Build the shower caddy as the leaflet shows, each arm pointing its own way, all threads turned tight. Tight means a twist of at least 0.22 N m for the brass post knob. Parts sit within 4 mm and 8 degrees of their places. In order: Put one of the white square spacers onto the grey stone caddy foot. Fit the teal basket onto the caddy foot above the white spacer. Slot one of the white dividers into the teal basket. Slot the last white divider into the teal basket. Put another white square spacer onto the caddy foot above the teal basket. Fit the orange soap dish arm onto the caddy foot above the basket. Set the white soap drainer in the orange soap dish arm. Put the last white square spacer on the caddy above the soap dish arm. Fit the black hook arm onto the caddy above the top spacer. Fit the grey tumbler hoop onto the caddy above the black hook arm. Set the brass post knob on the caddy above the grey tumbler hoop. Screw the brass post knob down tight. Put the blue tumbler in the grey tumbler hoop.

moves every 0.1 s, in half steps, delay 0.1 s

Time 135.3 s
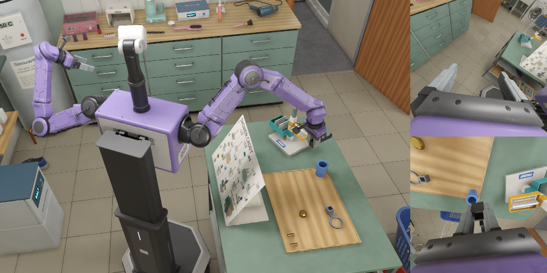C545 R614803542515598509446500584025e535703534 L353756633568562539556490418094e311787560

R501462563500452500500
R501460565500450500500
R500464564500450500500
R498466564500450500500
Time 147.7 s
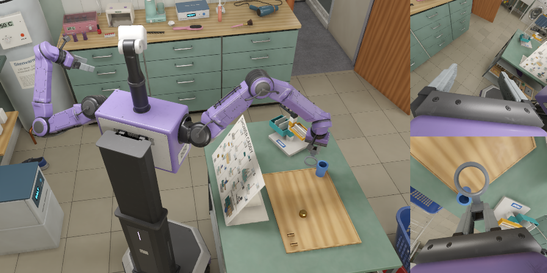C545 R615813544508599515410501544025e543710533 L353756633568562539556490418094e311788560

R471432621501546502500
R471432621501546502500
R471432621500546500500
R473432620500546500500
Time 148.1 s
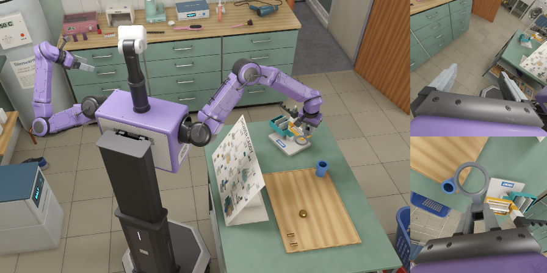C545 R611802564511599513425500566025e532707546 L353756633568562539556490418094e311788560

R473434616500544500500
R475440606502540499500
R480450585502532499500
R484464565502524499500
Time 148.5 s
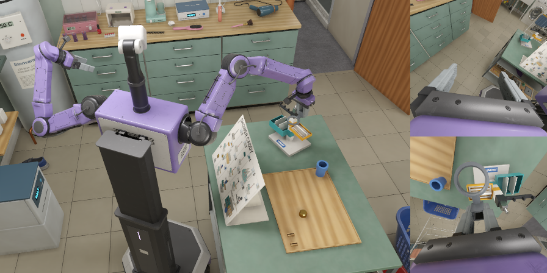C545 R606792582515598510442500582025e523708555 L353756633568562539556490418094e311788560

R492478536501514502500
hold
hold
hold
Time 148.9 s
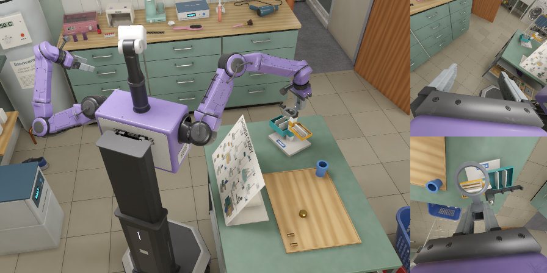C545 R605789587514599509447500585025e522708557 L353756633568562539556490418094e311788560

hold
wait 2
R495500521e494510514
R492502540499502498500
R490510555
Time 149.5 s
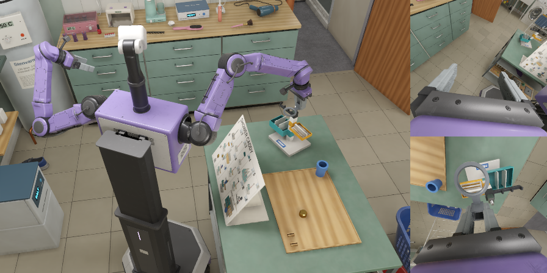C545 R605789588514599509447500585025e521709558 L353756633568562539556490418094e311788560

R490522553
R493534538
R496542518
R500544504
